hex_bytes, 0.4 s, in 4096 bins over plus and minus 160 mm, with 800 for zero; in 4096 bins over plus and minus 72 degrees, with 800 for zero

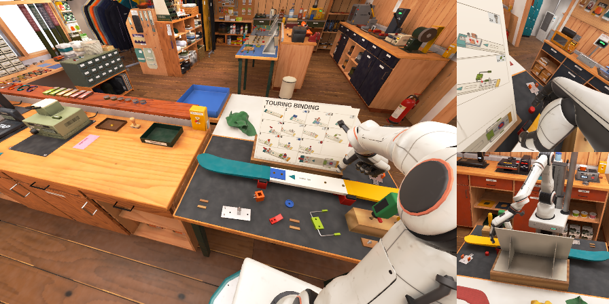R 549 575 477, -2 99 16, 99 0 14, 47, tips 22 20 177, 21 113 178, 9 62 105, -14 57 94, -30 56 85. Base. Camera 700, 0 70 71, 100 0 0

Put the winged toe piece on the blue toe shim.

7B4CB58B07C67EB9D0A75800800800800800800800800800800800800800800800800800800
